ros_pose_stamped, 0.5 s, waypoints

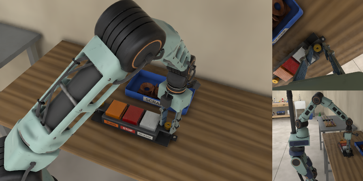R 477 -226 932, 1 1 -100, -44 -90 -1, 38. Base. Camera -139 -317 1660, 69 25 -68, 38 -93 4
pose: {position: {x: 0.4771, y: -0.2265, z: 0.9317}, orientation: {x: -0.974, y: 0.225, z: -0.003, w: 0.005}}
gripper: {position: 0.0378}
base: {forward: 0.0000, left: 0.0000, turn_left: 0.000}

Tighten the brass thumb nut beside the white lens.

pose: {position: {x: 0.4772, y: -0.2265, z: 0.9316}, orientation: {x: -0.974, y: 0.225, z: -0.003, w: 0.005}}
gripper: {position: 0.0000}
